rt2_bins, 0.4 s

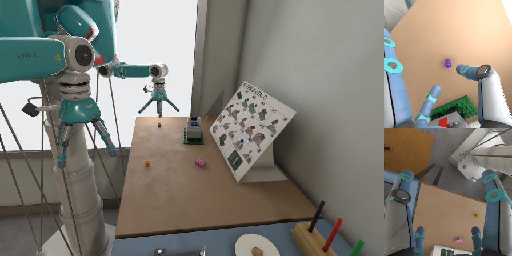R 272 -200 203, 0 1 -100, 0 100 1, 126, tips 0 -73 123, 72 0 123, 0 72 123, -72 0 123. L 212 368 76, 1 -1 -100, -51 86 -1, 39, tips 0 26 123, 96 0 108, 0 -26 123, -97 0 108. Base. Camera 624 -567 478, -22 88 -42, 96 27 6

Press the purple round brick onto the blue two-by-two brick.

0 128 128 128 128 128 128 0 128 128 128 128 128 128 128 128 128 128 128 128 127 128 118 128 128 137 177 128 128 128 128 128 128 128 128 128 128 128 128 128 128 128
